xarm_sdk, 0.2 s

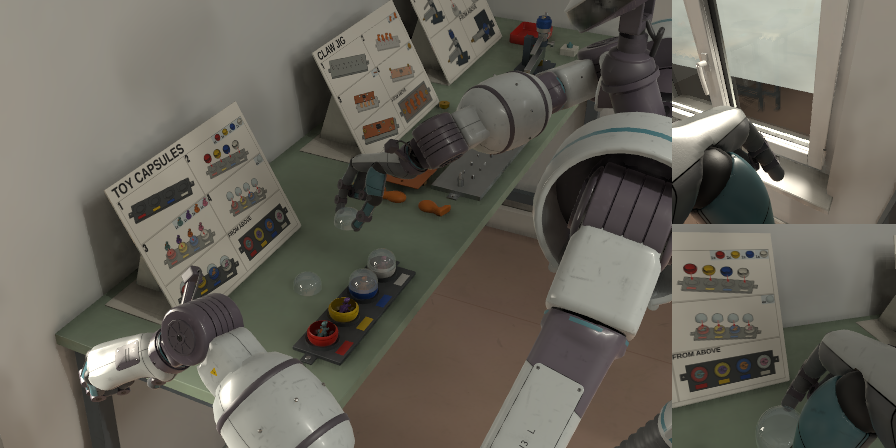R 630 -230 113, 30 37 -88, 80 -61 1, 28, tips 22 23 153, 22 90 154, 9 54 80. L 716 401 137, 30 -39 -87, -79 -62 0, 40, tips 22 -17 153, 22 -99 155, 8 -54 92. Camera -47 1286 1113, 36 -77 -53, -91 -42 -1
right.set_servo_cartesian([629.6, -230.1, 113.0, 179.1, -28.7, 53.1])
right.set_gripper_position(202)
right.move_thumb(21.8, 23.4, 153.0)
right.move_index(22.1, 89.9, 154.4)
right.move_middle(8.8, 54.0, 80.4)
left.set_servo_cartesian([715.6, 400.8, 136.8, 179.7, -29.8, -51.8])
left.set_gripper_position(284)
left.move_thumb(21.6, -16.6, 153.3)
left.move_index(21.6, -99.5, 154.8)
left.move_middle(8.5, -54.1, 92.5)

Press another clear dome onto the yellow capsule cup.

right.set_servo_cartesian([604.0, -179.3, 115.4, 179.6, -29.0, 64.6])
right.set_gripper_position(95)
right.move_thumb(22.6, 39.9, 150.0)
right.move_index(24.3, 74.0, 151.4)
right.move_middle(8.8, 55.6, 78.8)
left.set_servo_cartesian([715.5, 400.9, 136.5, 179.7, -29.7, -51.8])
left.set_gripper_position(283)
left.move_thumb(21.6, -16.7, 153.3)
left.move_index(21.6, -99.3, 154.8)
left.move_middle(8.5, -54.6, 91.8)
